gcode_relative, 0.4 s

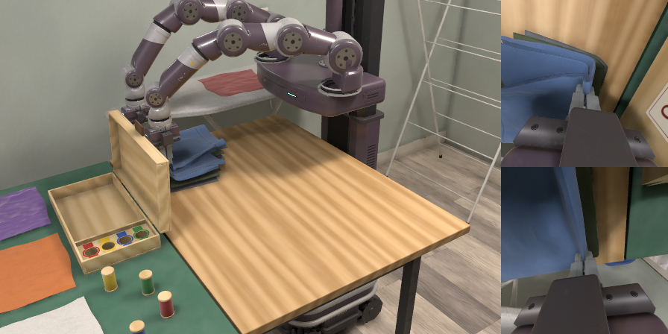R 564 -231 876, 1 0 -100, 100 3 1, 7. L 554 -30 874, -1 1 -100, 100 3 -1, 8. Base. Camera 999 1327 1615, -42 -77 -48, -87 50 -4

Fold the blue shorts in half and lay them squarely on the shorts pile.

T1 G91 G1 X6.4 Y0.3 Z-6.4 A0.1 B0.2 C-0.6 S6.2
T2 G91 G1 X5.2 Y-0.2 Z-7.1 A-0.5 B0.2 C-0.1 S5.9
